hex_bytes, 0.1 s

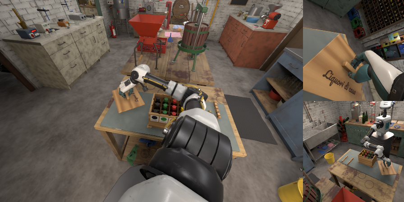R -157 536 556, -13 95 28, -91 0 -41, 13, tips 16 33 125, 25 60 125, 7 60 125, -10 42 56, -22 42 51. Base. Head -58 46. Camera 657, 2 73 68, 100 -3 0

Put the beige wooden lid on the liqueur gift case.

7E37F57DB8678018D4FF3800800800800800800800800800800800800800800800800800800800800
